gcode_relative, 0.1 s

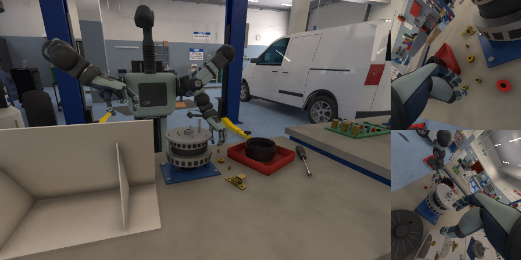R 551 -139 241, 3 21 -98, 11 97 22, 53, tips 13 7 104, 20 72 105, 6 72 106, -8 34 55. L 457 225 47, 0 -1 -100, -86 -51 0, 18, tips 13 -24 104, 18 -55 105, 3 -55 106, -10 -55 102. Base. Camera 1192 -116 384, -90 30 -33, 31 95 1

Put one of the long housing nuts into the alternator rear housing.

T1 G91 G1 X0.0 Y-0.3 Z0.0 A0.0 B0.0 C0.0 S53.5
T2 G91 G1 X0.4 Y0.3 Z-1.7 A-0.2 B-0.4 C-2.0 S18.3
